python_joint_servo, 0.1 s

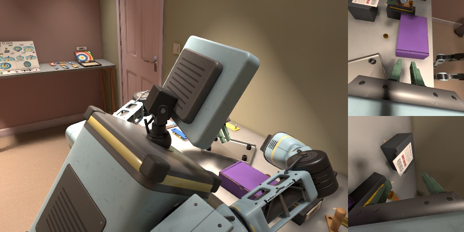R joints 140 13 -122 74 -127 72 -4, 758 -176 133, 75 -42 -52, 58 3 81, 82. L joints 131 37 -94 71 -47 72 -66, 623 143 153, -3 -67 -74, -100 7 -2, 23. Torso joints 319. Base. Camera -198 -473 700, 58 71 -40, 78 -62 5
right.servo_j([2.450, 0.222, -2.133, 1.284, -2.212, 1.248, -0.078])
right.gripper.move(0.082)
left.servo_j([2.280, 0.647, -1.634, 1.242, -0.828, 1.260, -1.143])
left.gripper.move(0.023)
torso.move(0.319)
base.move(0.000, 0.000, 0.000)

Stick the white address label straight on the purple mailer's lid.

right.servo_j([2.435, 0.216, -2.136, 1.269, -2.220, 1.241, -0.074])
right.gripper.move(0.042)
left.servo_j([2.281, 0.648, -1.635, 1.243, -0.830, 1.258, -1.141])
